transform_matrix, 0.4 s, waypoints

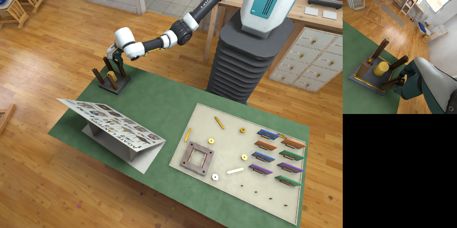R 544 -528 141, -4 -1 -100, 13 -99 0, 6, tips 17 31 124, 16 60 125, 6 45 63, -10 43 56, -22 42 51. Base. Camera 911 135 823, -36 -30 -88, -59 81 -4
matrix: 0.990 0.132 -0.044 0.544 0.132 -0.991 -0.009 -0.528 -0.045 0.003 -0.999 0.141; gripper: 0.006; thumb: 0.017 0.031 0.124; index: 0.016 0.060 0.125; middle: 0.006 0.045 0.063; ring: -0.010 0.043 0.056; little: -0.022 0.042 0.051
base: 0.000 0.000 0.000

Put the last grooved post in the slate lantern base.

matrix: 0.987 0.152 -0.050 0.544 0.151 -0.988 -0.017 -0.529 -0.052 0.009 -0.999 0.136; gripper: 0.000; thumb: 0.017 0.047 0.119; index: 0.018 0.044 0.120; little: -0.021 0.042 0.051
